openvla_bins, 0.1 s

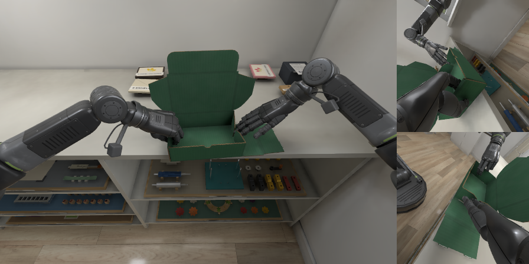R 236 9 582, 13 70 70, -99 10 9, 30, tips 56 104 74, 26 144 97, 5 153 102, -17 145 97, -40 123 85. L -90 25 563, 4 39 92, -100 2 3, 3, tips 16 -38 123, 25 -57 125, 9 -56 124, -10 -43 56, -21 -42 51. Base. Head 0 36. Camera 1273, 0 -71 -71

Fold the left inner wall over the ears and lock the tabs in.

141 127 130 128 124 132 77 128 128 128 129 128 128 128 128 128 128 128 128 128 128 128 128 128 128 128 128 128 0 128 128 128 128 128 128 128 128 128 128 128 128 128 128 128 128 128 128 128 128
